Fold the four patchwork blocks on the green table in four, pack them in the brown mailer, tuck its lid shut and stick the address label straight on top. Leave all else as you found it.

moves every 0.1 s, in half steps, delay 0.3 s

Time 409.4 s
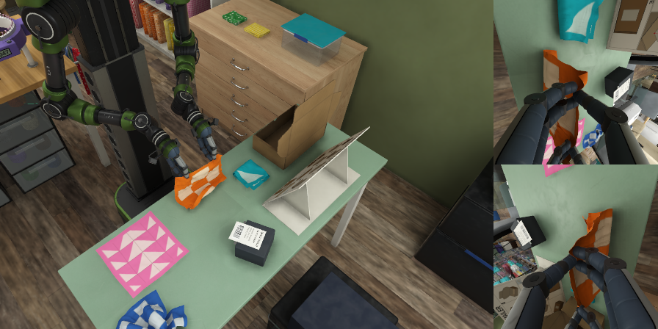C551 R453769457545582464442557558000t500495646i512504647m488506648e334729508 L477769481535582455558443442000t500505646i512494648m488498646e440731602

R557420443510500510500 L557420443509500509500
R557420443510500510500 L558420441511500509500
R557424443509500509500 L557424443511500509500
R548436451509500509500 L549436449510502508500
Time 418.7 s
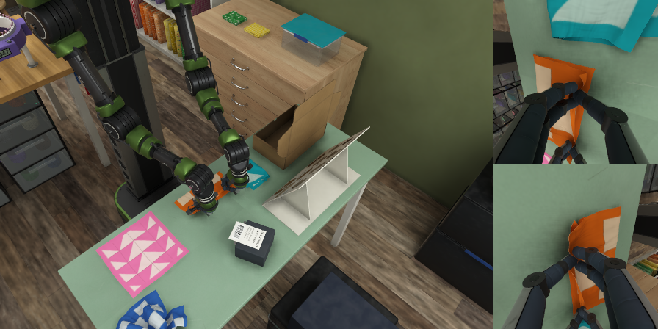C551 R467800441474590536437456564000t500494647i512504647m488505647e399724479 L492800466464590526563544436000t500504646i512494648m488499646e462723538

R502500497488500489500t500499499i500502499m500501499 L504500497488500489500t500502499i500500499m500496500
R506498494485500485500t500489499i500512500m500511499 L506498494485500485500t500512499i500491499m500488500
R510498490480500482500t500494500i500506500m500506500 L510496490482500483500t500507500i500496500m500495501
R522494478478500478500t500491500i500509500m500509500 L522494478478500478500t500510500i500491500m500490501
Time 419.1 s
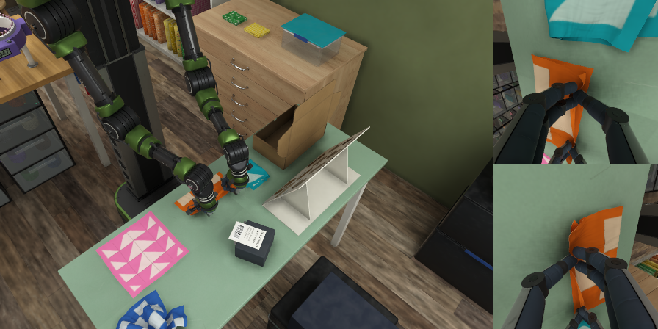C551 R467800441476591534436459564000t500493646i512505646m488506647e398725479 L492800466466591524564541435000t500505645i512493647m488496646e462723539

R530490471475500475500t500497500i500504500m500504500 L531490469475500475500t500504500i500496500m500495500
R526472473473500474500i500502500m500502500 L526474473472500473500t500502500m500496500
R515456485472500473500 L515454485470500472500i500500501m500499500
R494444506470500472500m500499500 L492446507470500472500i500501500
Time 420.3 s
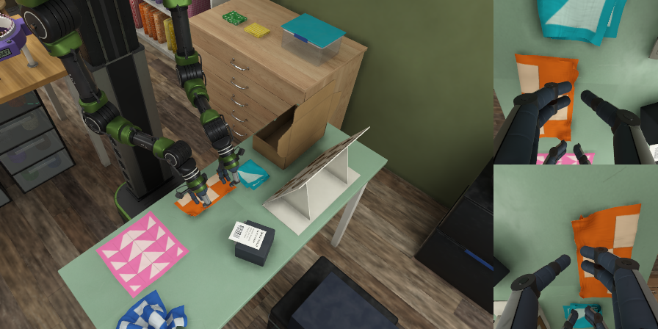C551 R468789440510600500430507571014t500484645i512515646m488514646e375733494 L493789465499600490570494429013t500516645i512486647m488485647e449733562

hold
hold
hold
R498498503 L499500502
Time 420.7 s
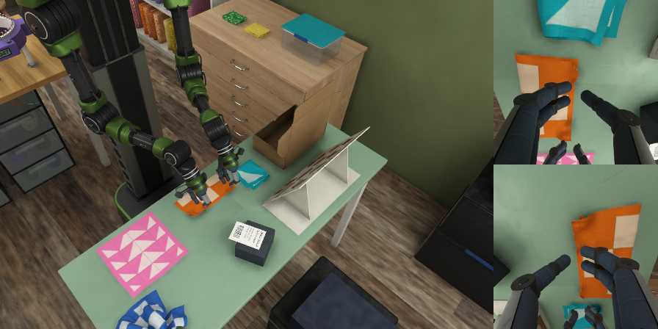C551 R468789440510600500430507571014t500484645i512515646m488514646e374733495 L493789465500600490570493429013t500516645i512486647m488485647e448733564

L499500502
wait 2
R492500502501508498500 L492498507497500501500
R485500503501516494500 L483500509494502503500
R477502503501528489500 L476504514488504505500
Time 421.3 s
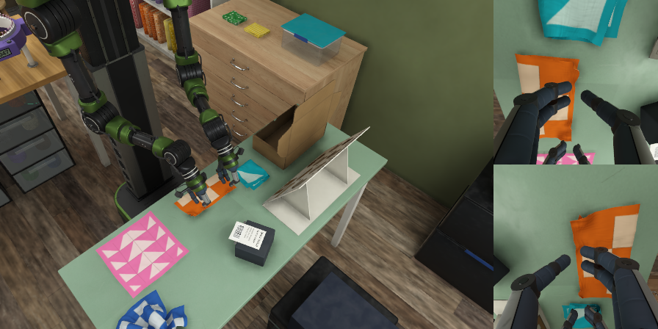C551 R468789441510600500430507571014t500484645i512515646m488514646e374733495 L492789465500600490570493429013t500516645i512486647m488485647e448733564

R472502505501536487500 L471508518484506507500
R470506508502540485500 L471512518482508508500
R470508508502542485500 L473518519482508508500
R472514509502542485500 L478520515482508508500
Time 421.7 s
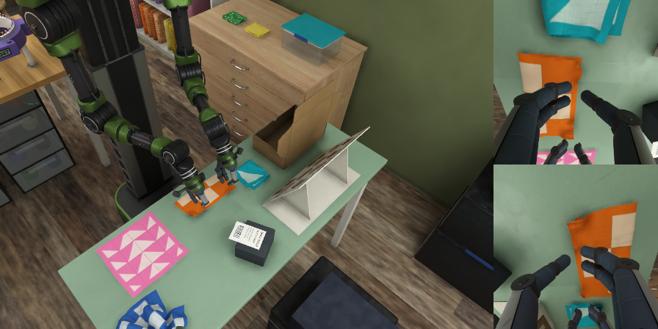C551 R466789441512599500435508575014t500484645i512515646m488514646e372734496 L491789466498599488570492429013t500516645i512486647m488485647e447733566

R476516510502542485500 L483524514484506507500
R478526511502538485500 L487534511
R482534511501534487500 L491540509
R485546510 L493540505
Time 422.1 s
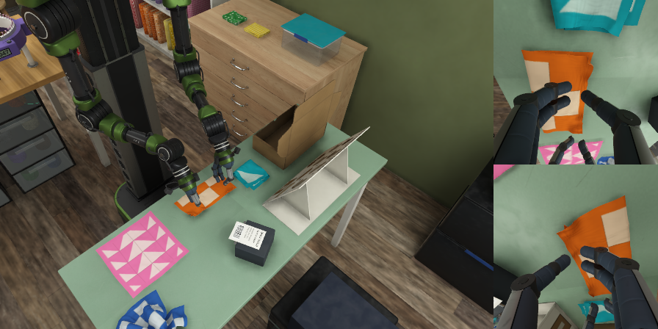C551 R462790442520598497454512588014t500484645i512515646m488514646e366734500 L486792468494597478567488427013t500516645i512486647m488485647e444734573

R491550509500512496500 L495536504
R494538506
L498512503
hold
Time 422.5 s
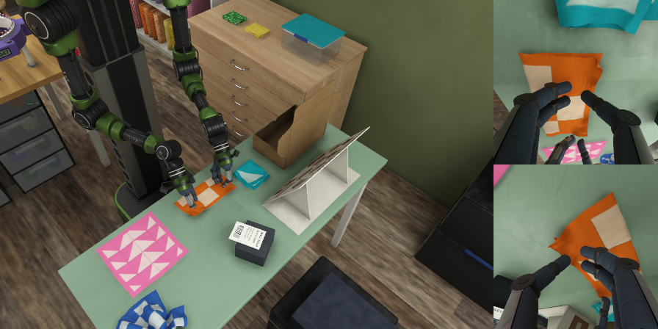C551 R459795443526596493473514595014t500484645i512515646m488514646e362734502 L485797470491596474566486426013t500516645i512486647m488485647e443734575

hold
hold
R499500502
R499502502 L500500500
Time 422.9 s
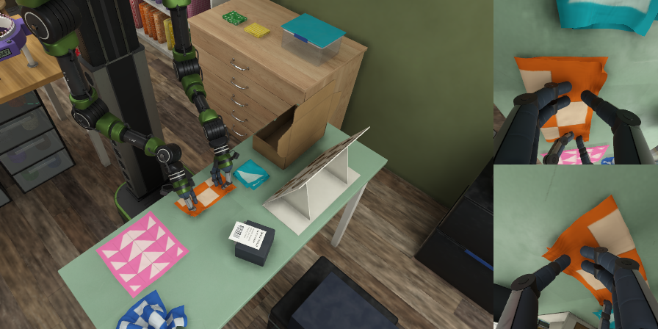C551 R458800444527596493475514596014t500484645i512515646m488514646e362734502 L484800470491596474566486426013t500516645i512486647m488485647e443734575

R499506502 L500504500
R499506502 L500506500
R499508502 L499508502
Ri500500501 L499506502
hold
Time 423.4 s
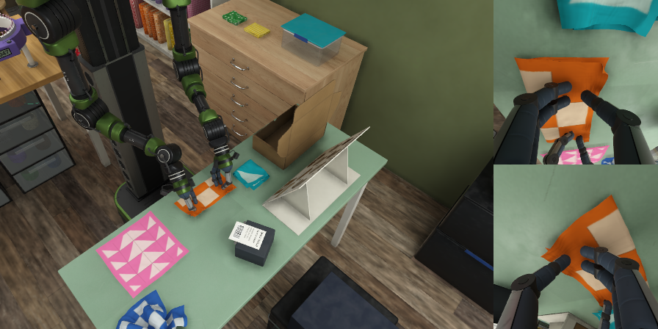C551 R458801444527596493475514596014t500484645i512515646m488514646e362734502 L485801470491596474566486426013t500516645i512486647m488485647e443734575

R498504499 L496504503i500498501
R500504496500498500500 L492502507500498500500
R503504495500494500500i500502502 L486502513497494501500i500497502
R507504492500490500500 L479502521497490501500i500496502
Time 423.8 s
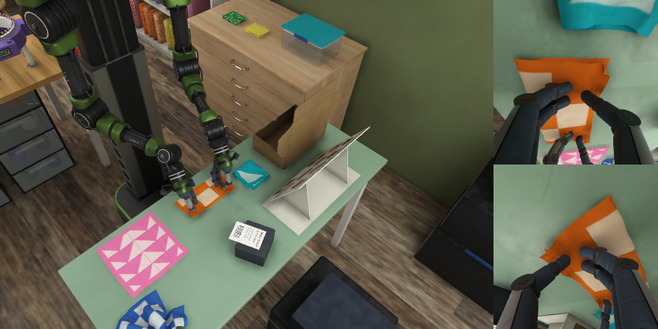C551 R458801444527596493474514596013t500484645i512513646m488514646e363734502 L484801470491596474566486426012t500516645i512487646m488485647e444734575

R508502493500486500500i500503502 L473502524497488501500i500495502
R511502492500486500500 L469502526497486501500
R513502493500486500500i500504502 L469504526497486501500i500493503
R515504494498486499500i500504502 L470504525499484502500i500492503
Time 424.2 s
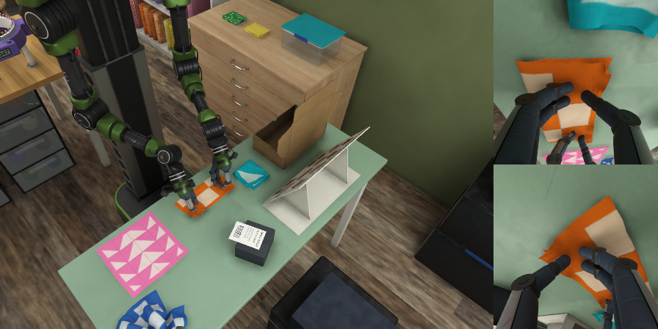C551 R459801444527596494472514595012t500484645i512512646m488514646e363734501 L483801471491596473568486428012t500516645i512489645m488485647e443734577

R518504496498484499500 L468504524498484503500
R520504497501484498500i500504502 L468504521498484503500i500491503
R523504497501484498500 L470504520497486501500i500490503
R524504498501486498500 L471504518497486501500i500490504
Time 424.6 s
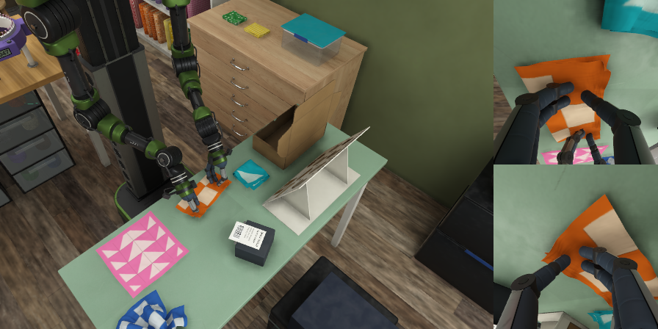C551 R461801442527596496465514593013t500484645i512513646m488514646e365734500 L479801475493596471573485433012t500516645i512489645m488485647e441734582

R527504501500486500500i500505502 L474504518499486502500i500489504
R529504505500486500500 L476504519498486503500
R534504510500484500500 L478504520498484503500i500488504
R536504513501484498500 L479504521497484501500
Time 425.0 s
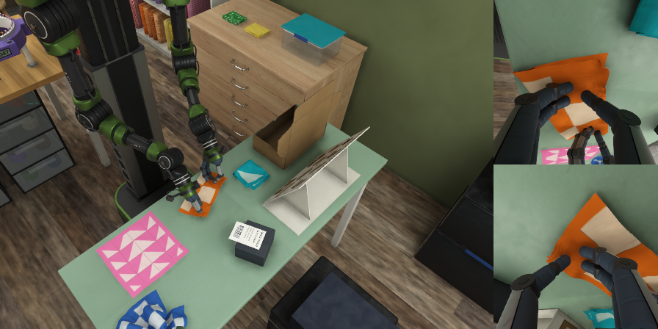C551 R465801442527596499457514589013t500484645i512513646m488514646e367734499 L474801478495595469578485440012t500516645i512488645m488485647e440734587

R537504516501484498500 L484504521497484501500i500488504
R540504518499484497500 L486506522497486501500i500488504
R541504521498486499500 L487504520499486502500
R542504523500486500500i500505502 L488504518499486502500i500487504
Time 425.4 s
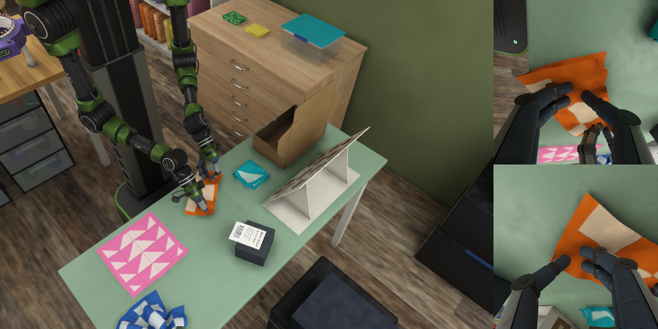C551 R469801443527596501450513586013t500484645i512514646m488514646e371734497 L471801480496595468583485447012t500516645i512488646m488485647e439734590

R544504524500486500500i500506503 L487504516499486502500
R543504526501484498500 L488506514499484502500
R542504528501484498500 L489506512499484502500
R542504528501484498500 L491504511497484501500
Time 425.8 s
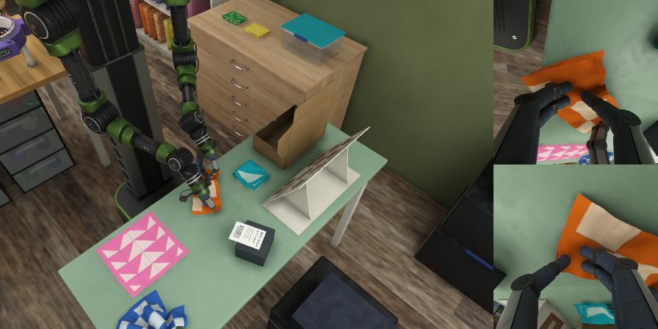C551 R476801446527596502443514581013t500484645i512514646m488514646e375733496 L469801483498594466587485453013t500516645i512487646m488486647e439733593

R542504531500484500500 L491504511496486503500
R543504533500486500500 L494504510496486503500
R542504535500486500500 L495504509498486503500i500488503
R544504536501486498500 L498502508499484502500
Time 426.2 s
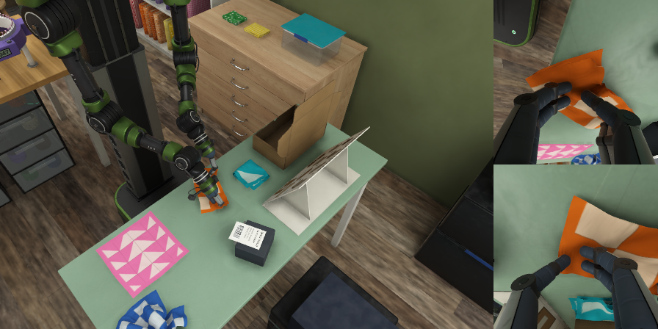C551 R483801450527596505437514576013t500484645i512514647m488514646e379733494 L467801484500594465591485461013t500516645i512486647m488486647e440733594

R541504534501486498500 L499502506499486502500
R534504530501488498500 L500504504497488501500
R523504524
R512504516500494500500i500505501 Li500491503
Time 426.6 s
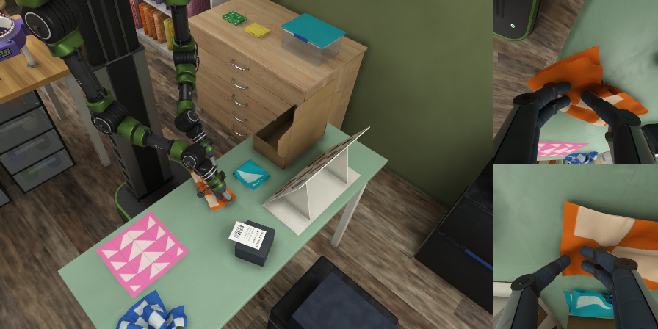C551 R490801455526596507431514571013t500484645i512515647m488514646e384732493 L467801485502593464594486468014t500516645i512485647m488486647e440733595

L498504503500498500500
Lt500498499i500501500m500502499
Lt500495498i500505498m500504498
Lt500493497i500507497m500506498
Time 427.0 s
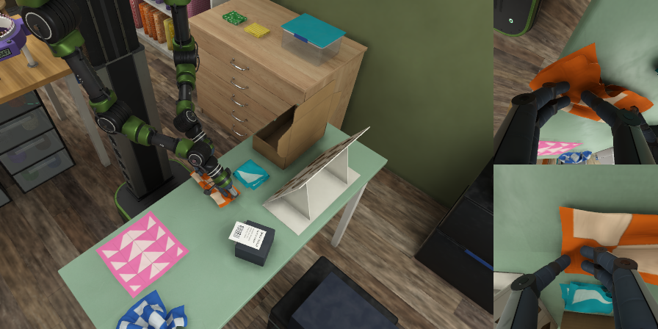C551 R494801458526596508427514567014t500484645i512515647m488514646e387731493 L467800485503593463595486473014t500516645i512483647m488486647e440733595

Ri500504502
hold
Lt500500501i500500501m500500501
Lt500503502i500498501m500497501
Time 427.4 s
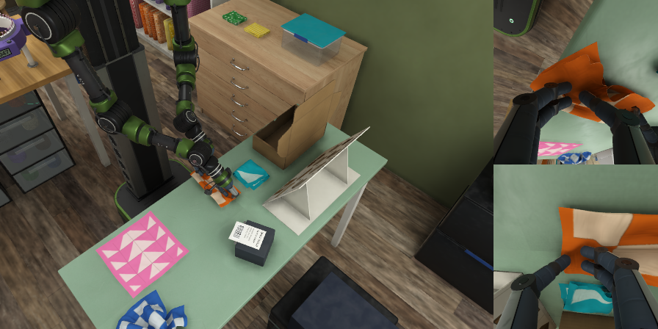C551 R495801459526596508426514566014t500484645i512515647m488514646e387731493 L467801486503593463596486474007t500512643i512487645m488489645e440733595

Ri500503501 Lm500498501
Li500500501
Li500500501
Lt500501501i500499501
hold
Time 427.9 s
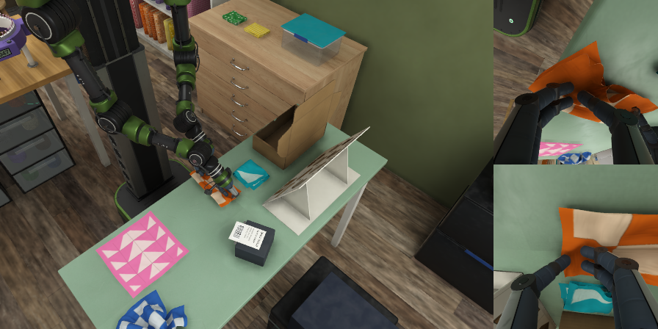C551 R495801459526596508426514566014t500484645i512515647m488514646e387731493 L467801486503593463595486474006t500512644i512489645m488489646e441733595

Ri500503502 Lm500499501
hold
L500490500
Ri500502501 L503476499501500498500
L509466500502506497500m500501500
L520466502505516496500t500503500i500497500m500498500
L529472505506526497500
L536480509511534497500
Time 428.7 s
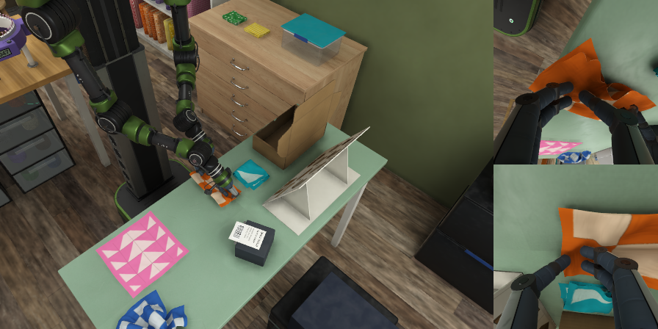C551 R495801459526596509426514566013t500484645i512515647m488514646e387731493 L467799486504593463595486474008t500513645i512488646m488488647e440733595

L538494510509534496500
L536510509506528497500m500499500
L528526507504518497500
L518536505501510498500
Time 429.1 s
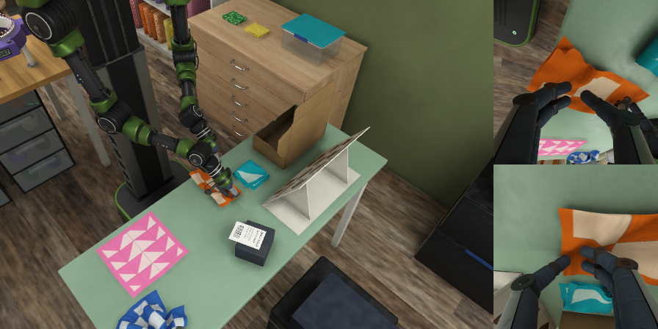C551 R495801459526596509426514566013t500484645i512514647m488514646e387731493 L472795487500595467591486460013t500516645i512486646m488486647e439733596

L509534505
hold
L498510503500498500500
L493504508500492500500
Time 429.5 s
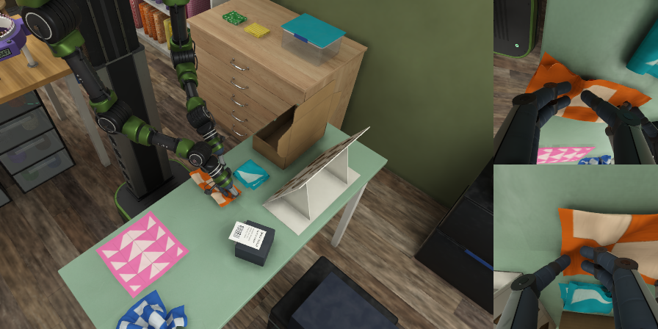C551 R495801459526596509426514566013t500484645i512514647m488514646e387731493 L476799488498595470586486450013t500516645i512485646m488486647e437733595

L487502516500486500500
L481500522500480500500
L477500524500476500500i500500501
L476500526500474500500
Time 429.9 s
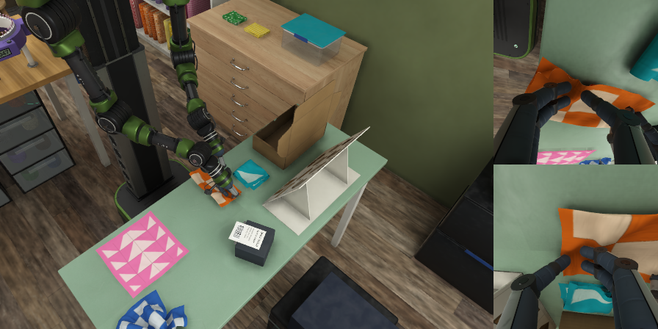C551 R495801459526596509426514566013t500484645i512514647m488514646e387731493 L476801488499595469587486452013t500516645i512486646m488486647e437733595

L478500522500476500500
L482500520500480500500i500498501
L488500514500486500500
Li500497501
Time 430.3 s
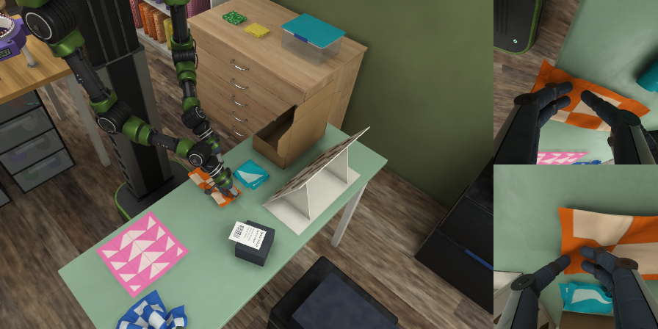C551 R495801459526596509426514566013t500484645i512514647m488514646e387731493 L473801492502595469592486463012t500516645i512487646m488486647e438732598

hold
Li500496502
Ri500502501
hold
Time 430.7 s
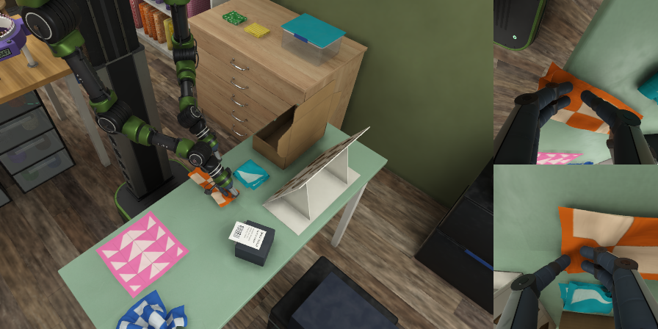C551 R495801459526596509426514566013t500484645i512514647m488514646e387731493 L471801494505595470594486470012t500516645i512488646m488486647e439732599

R497500501 L499496502i500495501
R497488501 L499476502
R497474501 L497458501501502498500t500501500i500494501m500499500
R500456500 L496450500500508491500i500498500
R497446501i500499499 L492456502502518485500m500498500
R494446499499504502500 L486470504501526478500t500501500i500501499
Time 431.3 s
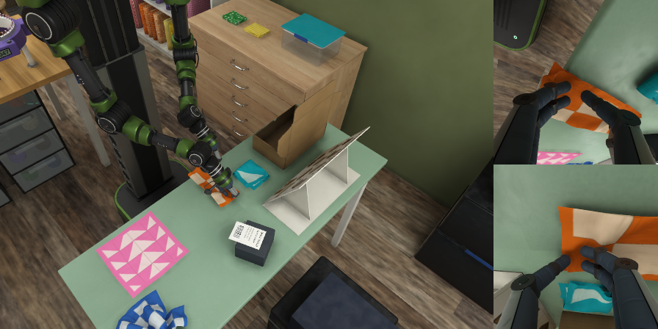C551 R494800459526596509426514566014t500484645i512515647m488514646e387731493 L471800494505595470595486471014t500516645i512484647m488486647e439732600

R490452494496506503500 L479478504502530476500t500502500i500500499m500498500
R480458487494510503500 L472486505501534473500
R471462479494510503500 L467488507501534473500t500502500i500498500m500498500
R458466472493510505500 L465492510502534471500
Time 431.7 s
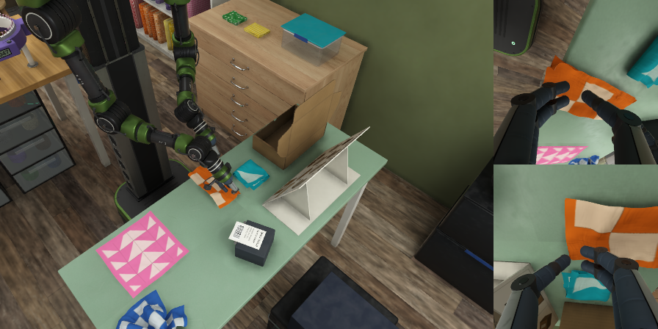C551 R494793459526596508427514567014t500484645i512515647m488514646e386731493 L470793494510595470590479462016t500517645i512483647m488484647e439731602

R448468466493510505500 L463494509502534471500t500502500i500498500m500498500
R441472462493510505500 L462496511499530469500m500498500
R438474459493512505500 L461500513496526470500t500503500i500497500m500497500
R436478459493512505500 L459506516488514468500
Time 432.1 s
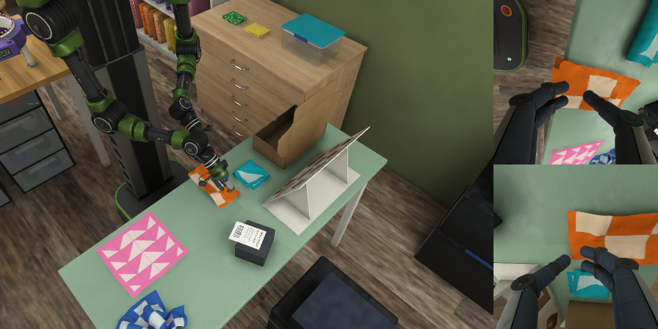C551 R490787455524597503430515570013t500484645i512515646m488514646e383732494 L466791495518593469577467446020t500519645i512482646m488482647e442730607

R436480459493512505500 L458512518482506467500t500503500i500497500m500497500
R435486464493510505500 L455516519476500466500
R438488468494510503500 L456518517474498465500t500503500i500497500m500497500
R439492473497512501500 L462520515472496464500
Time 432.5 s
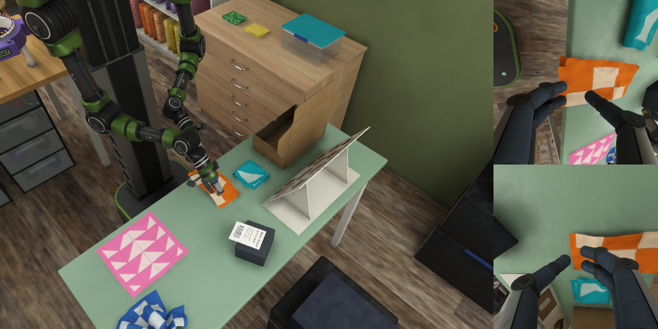C551 R480783448522598498435516574013t500484645i512515646m488514646e377733495 L460791497530588463563453438026t500522645i512479646m488479647e447729610

R439492478499512497500 L468524512471496466500t500502500i500498500m500497500
R437494481502514497500 L476530510470498467500m500498500
R437494485503512495500 L483536506469498469500t500502500i500498500m500498500
R434496486503514495500 L488542505469500469500
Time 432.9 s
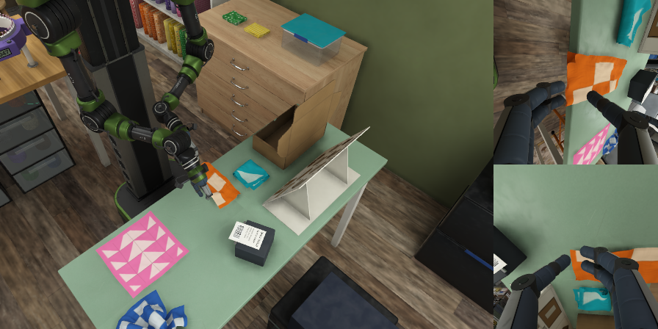C551 R470781443520598494439517577013t500484645i512515646m488514646e371734497 L454794500546575453553434447031t500525645i512476646m488477647e456729606

R435496489503512495500 L491544504469500469500
R437496490502512497500 L495542502471500470500
R442498493502512497500 L498536499473500474500
R450498495 L502528497478500478500
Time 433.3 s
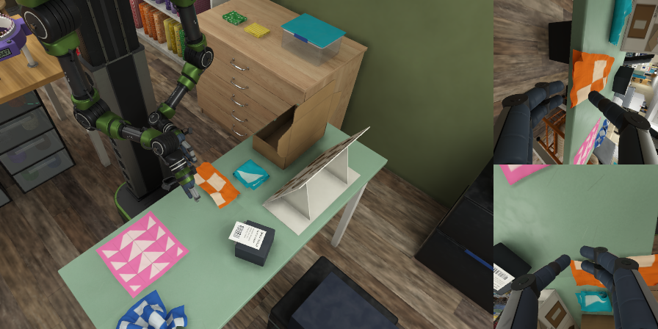C551 R461780440522597494445517582013t500484645i512515646m488514646e365734500 L452800500558557442540418460035t500527645i512475646m488474647e455732596

R461498496501508498500 L506520494482500483500
R475498500 L505512496
hold
L502502501499500497500
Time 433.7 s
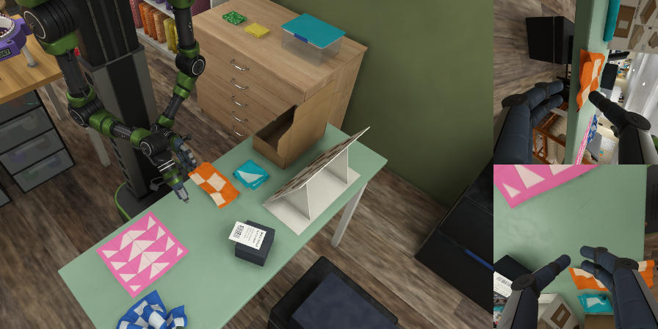C551 R452780439524597494450517585013t500484645i512515646m488514646e358734504 L452805500565538435527408473036t500527645i512474646m488474647e447734585

hold
hold
L500500500
L506498494
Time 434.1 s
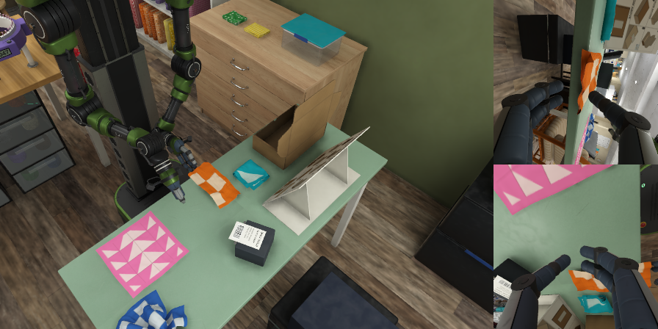C551 R450780439524597494452517586013t500484645i512515646m488514646e356734506 L452806499566534433524406476036t500527645i512474646m488474647e443734580

L512498486m500501500
L519496478t500496499i500503499m500504499
R499500502 L524496474t500497500i500503500m500504500
L522496478t500498500i500502500m500502500
L517494482t500495499i500504499m500505499
